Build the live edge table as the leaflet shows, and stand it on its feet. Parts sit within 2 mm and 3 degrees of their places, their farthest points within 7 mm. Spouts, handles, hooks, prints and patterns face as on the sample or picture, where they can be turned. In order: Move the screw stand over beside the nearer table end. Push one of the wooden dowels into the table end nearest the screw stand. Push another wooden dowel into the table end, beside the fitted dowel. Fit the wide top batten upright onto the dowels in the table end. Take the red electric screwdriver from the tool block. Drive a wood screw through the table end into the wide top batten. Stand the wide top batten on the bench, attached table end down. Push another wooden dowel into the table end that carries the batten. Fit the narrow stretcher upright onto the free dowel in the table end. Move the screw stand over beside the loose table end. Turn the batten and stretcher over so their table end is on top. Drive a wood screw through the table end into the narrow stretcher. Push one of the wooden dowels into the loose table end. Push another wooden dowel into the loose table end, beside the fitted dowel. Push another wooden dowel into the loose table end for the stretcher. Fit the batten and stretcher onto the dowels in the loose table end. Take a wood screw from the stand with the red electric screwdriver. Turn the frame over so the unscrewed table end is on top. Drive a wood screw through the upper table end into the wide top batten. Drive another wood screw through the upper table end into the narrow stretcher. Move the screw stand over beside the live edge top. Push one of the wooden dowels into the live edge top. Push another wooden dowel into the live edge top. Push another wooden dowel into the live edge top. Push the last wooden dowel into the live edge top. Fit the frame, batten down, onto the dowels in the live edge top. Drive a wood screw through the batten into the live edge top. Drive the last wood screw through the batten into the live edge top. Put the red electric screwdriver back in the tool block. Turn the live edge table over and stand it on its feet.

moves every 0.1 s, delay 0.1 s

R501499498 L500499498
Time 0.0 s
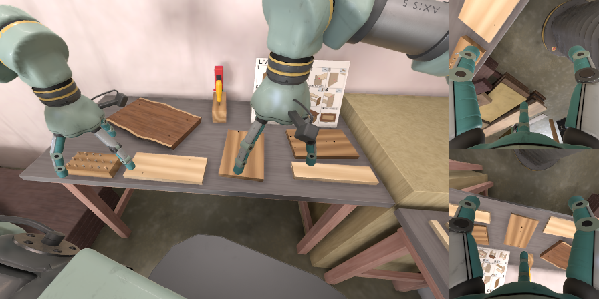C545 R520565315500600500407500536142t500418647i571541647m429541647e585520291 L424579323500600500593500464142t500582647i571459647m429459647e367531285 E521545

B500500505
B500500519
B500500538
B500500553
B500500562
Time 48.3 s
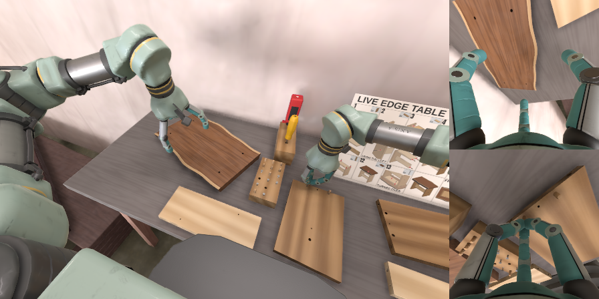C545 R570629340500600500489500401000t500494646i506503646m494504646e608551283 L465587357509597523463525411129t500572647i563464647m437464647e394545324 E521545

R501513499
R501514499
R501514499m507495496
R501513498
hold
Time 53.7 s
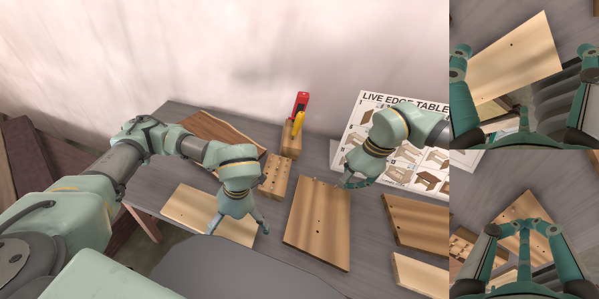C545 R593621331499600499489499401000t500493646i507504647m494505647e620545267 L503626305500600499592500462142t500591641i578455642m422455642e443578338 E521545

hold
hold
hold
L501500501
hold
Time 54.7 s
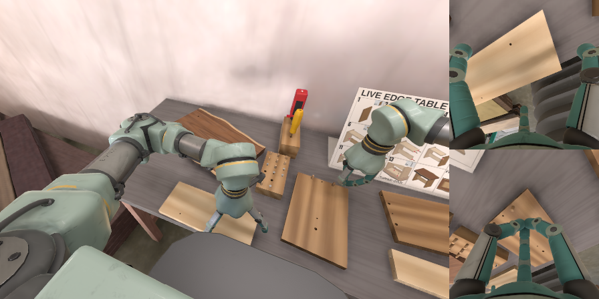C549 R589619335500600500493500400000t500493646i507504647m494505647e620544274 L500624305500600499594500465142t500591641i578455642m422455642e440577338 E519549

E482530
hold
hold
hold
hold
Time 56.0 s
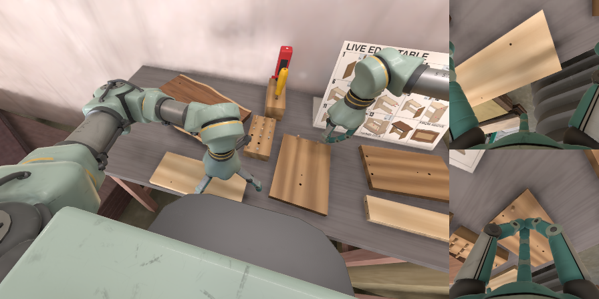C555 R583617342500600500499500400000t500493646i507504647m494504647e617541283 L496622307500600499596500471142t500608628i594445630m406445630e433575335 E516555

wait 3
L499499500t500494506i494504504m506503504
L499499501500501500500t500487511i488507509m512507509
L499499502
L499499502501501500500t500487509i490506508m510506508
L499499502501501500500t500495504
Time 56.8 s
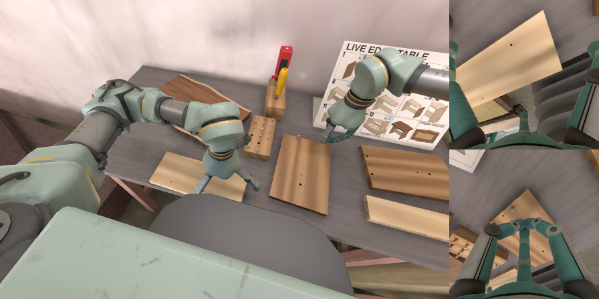C555 R583617342500600500499500400000t500493646i507504647m494504647e617541283 L496622308500600499595500470142t500595638i584451637m416451637e433575335 E516555

L499499502t500496503i494503504m505503504
Lt500498501i494504504m506504504
Lt500486505i480511508m520511508
Rm505497497 Lt500496501i494503503m507504503
Lt500489504i485509506m516509506
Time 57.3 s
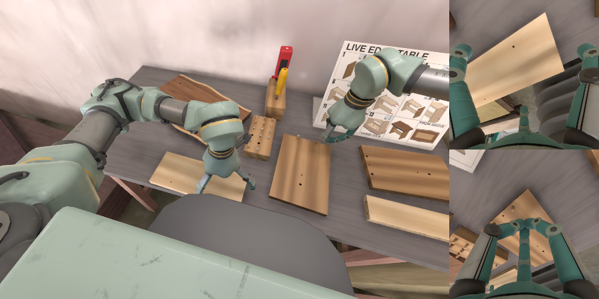C555 R583617342500600500499500400000t500493646i507504647m494504647e617541283 L495622309500600500595500469142t500584644i568460646m432460646e432574336 E516555

Lt500507498i510494496m490494496
hold
hold
hold
hold
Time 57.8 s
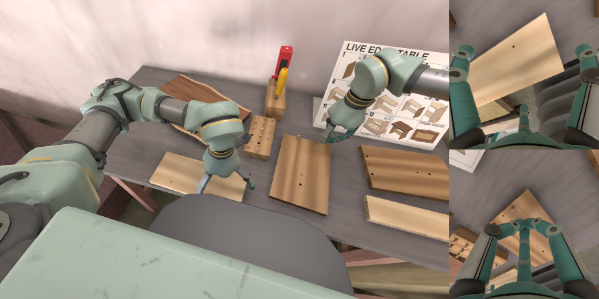C555 R583617342500600500499500400000t500493646i507504647m494504647e617541283 L495622309500600500595500469142t500590642i578455642m423455642e432574336 E516555

L500499499
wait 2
L500503500
L500507500
L500513500
L500516499
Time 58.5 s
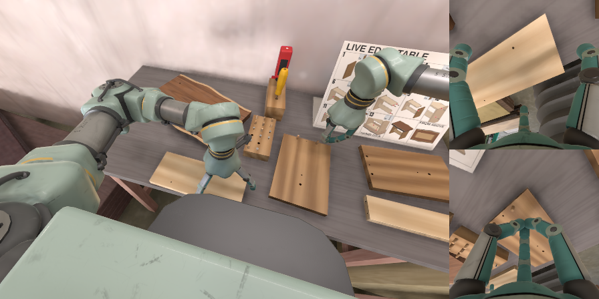C555 R583617342500600500499500400000t500493646i507504647m494504647e617541283 L496624309500600500595500469142t500591642i578455642m422455642e432576335 E516555

L500517499
L500516499
L500514499
L499513499
L499510499e498501499
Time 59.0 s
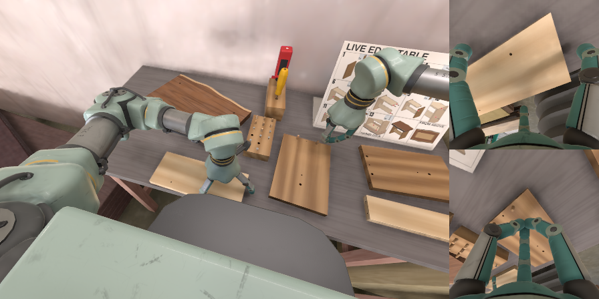C555 R583617342500600500499500400000t500493646i507504647m494504647e617541283 L496632309500600500595500469142t500591642i578455642m422455642e431580333 E516555

L499507500e498497501
L500503500
Rt500503498
hold
hold
Rt500503499 Lt500493504i494503504m505503504
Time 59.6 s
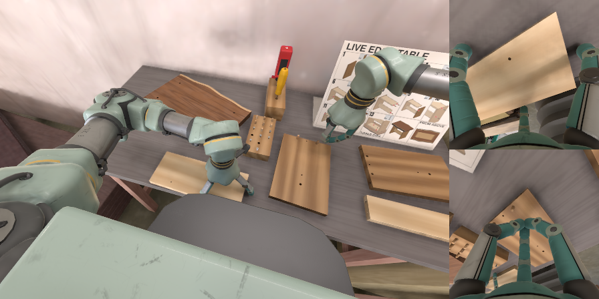C555 R583617342500600500499500400000t500493646i507504647m494504647e617541282 L496634309500600500595500470142t500591642i578455642m422455642e431579334 E516555

hold
Li494504503m506504503
Lt500497501i494504502m507505502
Lt500498501i495503501m506504501
Lt500498501i495503501m505503501
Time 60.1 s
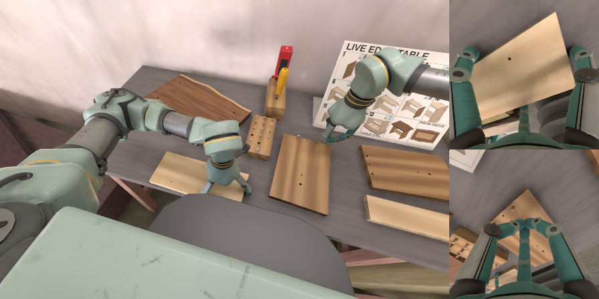C555 R583617342500600500499500400000t500493646i507504647m494504647e617541283 L496634309500600500595500469142t500583646i569460646m431460646e431579334 E516555

Lt500497500i495503500m501500500
Lt500496500i496503500
Lt500495500i500501500
Lt500495500i501499500
Lt500495500
Lt500496502i493504502m508504503
Lt500485504i477513504m524514505
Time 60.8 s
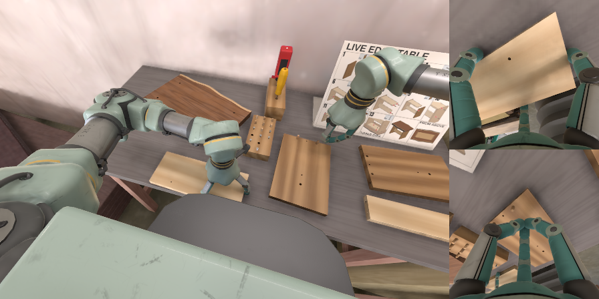C555 R583617342500600500499500400000t500493646i507504647m494504647e617541283 L496634309500600500595500469139t500576646i567462646m431460646e431580334 E516555

Rm504497497 Lt500473504i462522502m539522504
L499499499t500469503i457523500m543525502
Lt500469502m543522501
hold
Li457521499
Lt500472502
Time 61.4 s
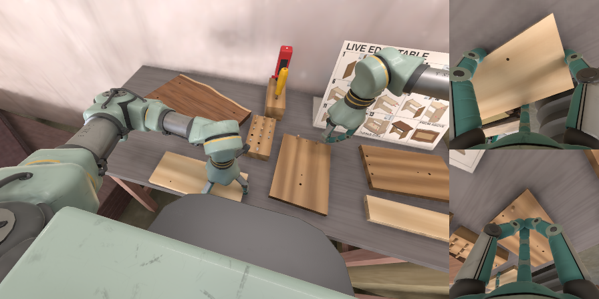C555 R583617342500600500499500400000t500493646i507504647m494504647e617541283 L496634309500600500595500469130t500571648i564465647m434464648e431579334 E516555

hold
R497496499500499500500t500498500i499500499m501499499 L499498499
R492493498501498501500t500479503i516510503m484509503 L500497499
R483486497502495502500t500463502i534521502m465520502 L500494499i456520499m543520501
R474479495503492504500t500462500i538523500m461522500 L500490499
R464470493504488505500t500470498 L499486499
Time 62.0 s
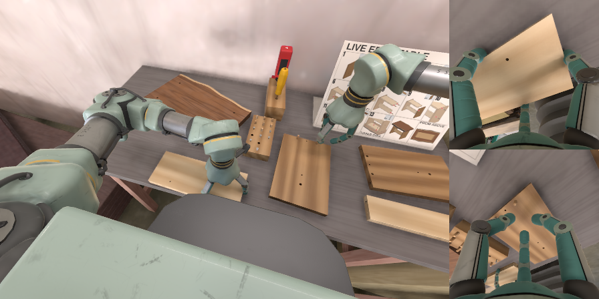C555 R577613342497600502505502400061t500461649i533520649m468519650e617539282 L496633309501600500595499469130t500571648i564465647m434464648e431579334 E516555

R456464492505486506500t500484498i515508497 L499483499
R451461492506484507500t500493499 L499480499i455519499m544519501
R450460492507484507500i502500499m498501499 L499475499
R450460492507484507500 L498474500500500502500
R449460492507484507500t500501500 L495473501499498502500
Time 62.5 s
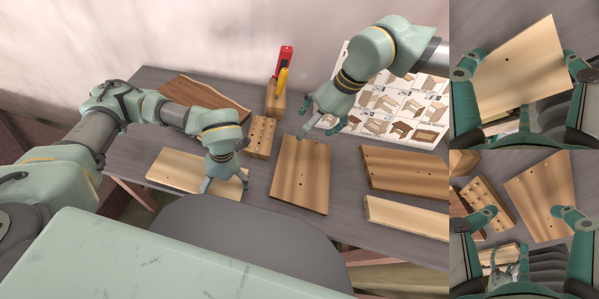C555 R556596339486598510528514405093t500445647i547527647m453527647e614533284 L496624309501600500595499470130t500571648i564465647m435464648e431573336 E516555

R449460491507484507500 L489476503498494503500
R449460491508485506500 L480480506496489503500i454518499
R450459491508485506500 L470487510494483504500
R449460492509485506500 L461494514492478505500
R449460492509485506500 L456498516491475506500
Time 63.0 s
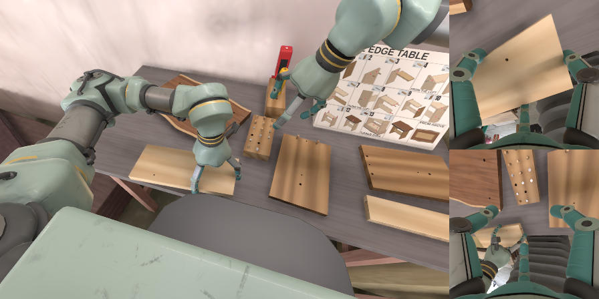C555 R532577336473595517548529417093t500446647i547527646m453527647e607525288 L486617313498600492599501489130t500570648i564465647m434464648e420569334 E516555

R449460492510485505500 L457499516490474506500e453505481
R450460492510485505500 L461498515490474506500t500475502m545518501e459505481
R451460492510485505500 L467498514489474506500e467503483
R452461491510485505500 L472498513489474506500e474499486
R452460491511485505500 L476498512489474506500
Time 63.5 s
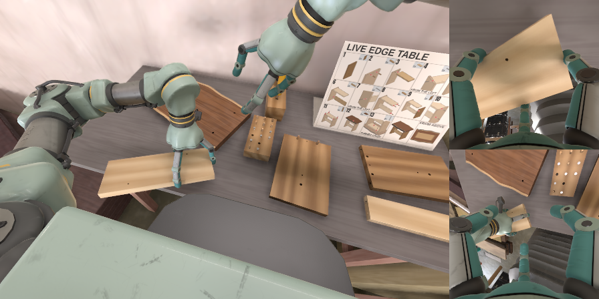C555 R509559333461589524564544437093t500446647i547527646m453527647e596518293 L469618320498596473595510530130t500570648i564465647m435464648e401571325 E516555

R454462492511487504500 L479497511489473507500
R458466493511488504500 L481496511489473507500i454517499
R467472493509491503500 L484495511489474507500
R477480495506493502500 L487494510489474507500
R487487496503496502500 L489494510488474507500
